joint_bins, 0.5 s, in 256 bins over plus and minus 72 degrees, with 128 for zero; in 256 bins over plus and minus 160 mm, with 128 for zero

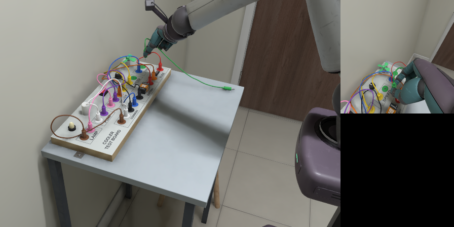R joints 1 36 -16 95 -61 17 134, 662 -189 977, 53 10 -84, 19 -98 0, 0, tips 15 36 124, 16 57 125, 7 45 63, -10 43 56, -22 42 51. Torso joints 670. Base. Camera 288 787 1534, 22 -76 -61, -94 -32 7

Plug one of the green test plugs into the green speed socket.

147 140 142 116 129 118 109 0 128 127 128 128 128 128 128 128 128 128 128 128 128 128 128 128 128 128 128
